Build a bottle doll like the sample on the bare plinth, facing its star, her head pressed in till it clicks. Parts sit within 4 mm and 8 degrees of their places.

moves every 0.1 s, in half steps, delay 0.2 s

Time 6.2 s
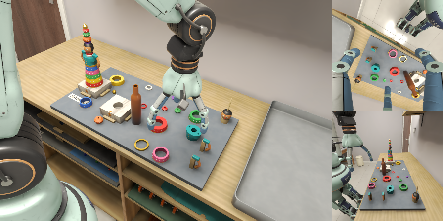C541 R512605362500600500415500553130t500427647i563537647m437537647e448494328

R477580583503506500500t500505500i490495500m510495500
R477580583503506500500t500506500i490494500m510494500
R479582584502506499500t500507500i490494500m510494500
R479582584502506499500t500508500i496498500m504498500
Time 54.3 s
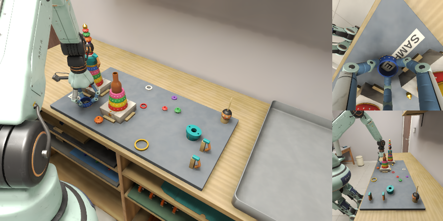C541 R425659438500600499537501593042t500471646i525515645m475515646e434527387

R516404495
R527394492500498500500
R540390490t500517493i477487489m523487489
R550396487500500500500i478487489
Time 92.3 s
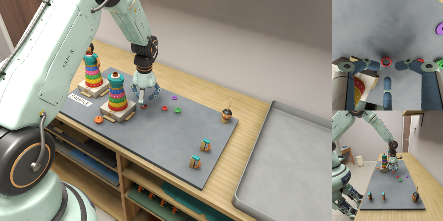C541 R486655438500600500580500439036t500473632i523513632m477513632e464530383

R498536501
R499528498
R500518500
R500510500
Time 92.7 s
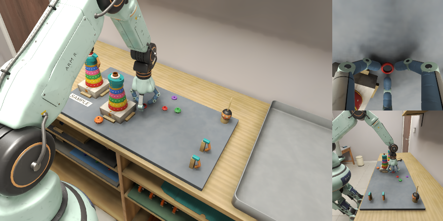C541 R486663438500600500580500439035t500474632i522513632m477513632e465535386

Rm501500501
hold
Rm500500501
Rt500502499i497498499m503499499
Rt500503499i495497498m505498498
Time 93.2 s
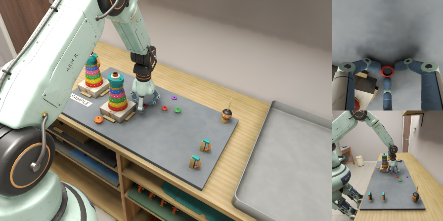C541 R486665438500600500580500439035t500474632i522513632m477513632e465536387

Rt500504499i494497498m506497498
Rt500506498i492495496m508495496
R502502499t500507498i492495496m508495496
R502494499t500507498i493496496m507496496
R502486499t500507498i493496497m507496497
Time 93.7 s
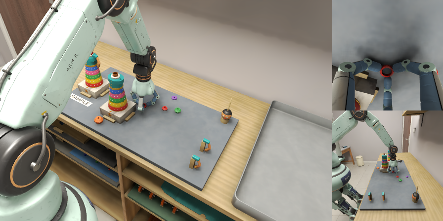C541 R485665439500600500580500440026t500477630i517510630m482510630e465536387

R500480500t500507497
R499474498m508495496
R499460498
R500444500
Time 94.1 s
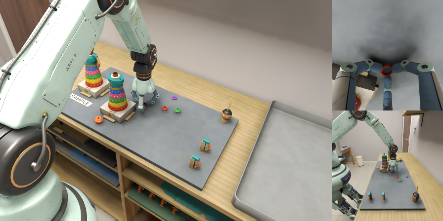C541 R486663438500600500580500439023t500479631i516509630m483510630e465534386

R496420498498500501500
R489400496
R483388491496500501500
R475386487491500502500
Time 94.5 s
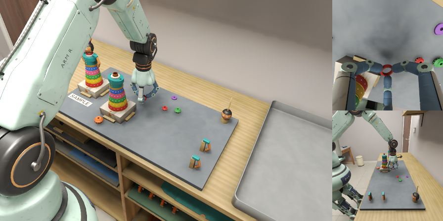C541 R485651438500600500580500439023t500480631i516509631m483510631e463527381

R464392482488500501500
R455400477486500501500
R443416471484500502500
R433434468482500503500t500505498i492496495m509495494
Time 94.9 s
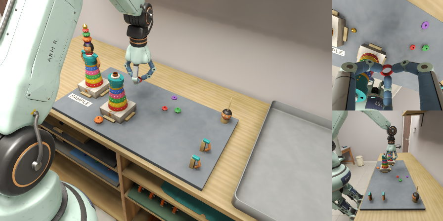C541 R480626435499600495580498440023t500480631i516509631m483510631e457515371

R436464468482500503500
R445488471484500502500
R461508479487500502500
R478516491
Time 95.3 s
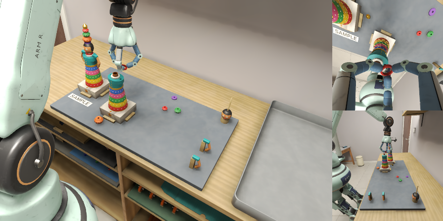C541 R467612428498599484580492440023t500480631i516510631m483510631e450509365

R492512496
hold
hold
hold
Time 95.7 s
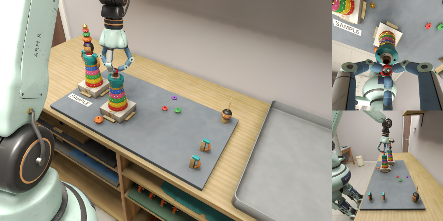C541 R461614425497598478580489441023t500480631i516510631m483510631e449509366

hold
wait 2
R502504509
R505508516
R505510516
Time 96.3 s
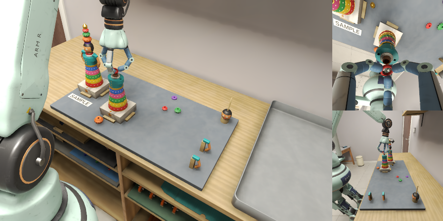C541 R461614425497598478580489441023t500480631i516510631m483510631e449509366

R503510510
R500508503
R500508500
R497508500
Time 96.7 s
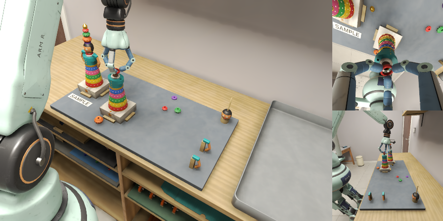C541 R462616428497598478580489441023t500480631i516510631m483510631e449511369

R497506500
R497506500i492497495m509496494
R499508498
hold
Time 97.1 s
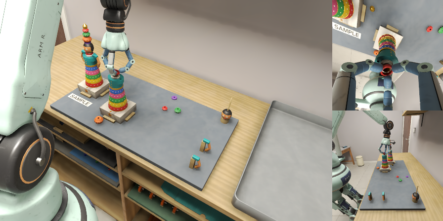C541 R461618428497598478580489441023t500480631i516510631m483510631e449511369

hold
R500500500
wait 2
R500500500506500495500
R499502498514500492500
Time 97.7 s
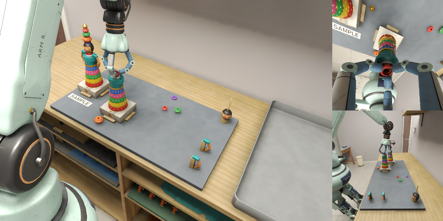C541 R461619428497598478580489441023t500480631i516510631m483510631e449512369

R499502498519500488500
R499502498519500488500
R500500500514500492500
R500500500509498496500t500504499i491498495m510496493
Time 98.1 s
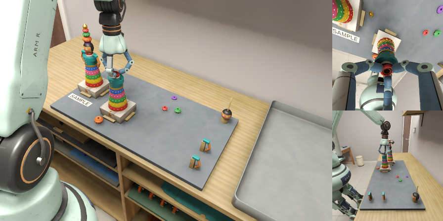C541 R461619428504599488579490440023t500480631i516510631m483510631e448509366

R500500500505498496500
hold
hold
hold
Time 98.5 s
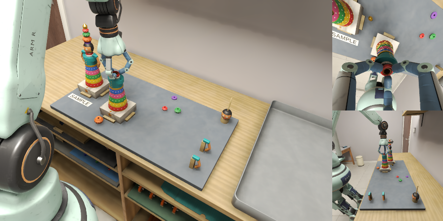C541 R461619428507600494579491440023t500480631i516510631m483511631e447506362

Rt500502499i495499497m505498497
Rt500499500i499500500m501500500
Rt500498500i502501500m498501500
Rt500496500i504502500m497502500
hold
Rm498501500
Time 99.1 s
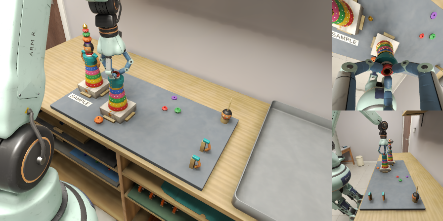C541 R461619428507600494579491440024t500479631i516511631m483511631e446506362

Rt500498501i503501501m498500501
hold
Ri502500501
Rm499500501
R500488500i501500501
R500466500
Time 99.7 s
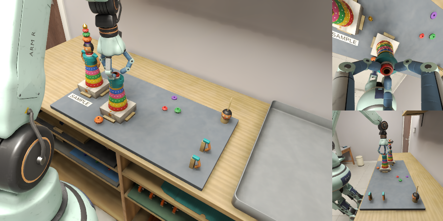C541 R461619428507600494579491440033t500475632i521513632m479512632e446506362

R500462500
R500480500
hold
hold
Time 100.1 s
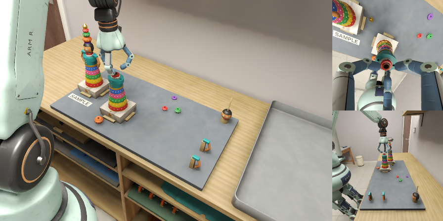C541 R461614428507600494579491440034t500475632i522513633m479512633e446505360

R500500500
Rt500498502i502501502m497502502
Rt500486510i513507510m487507510
Rt500466516i531517516m469518516
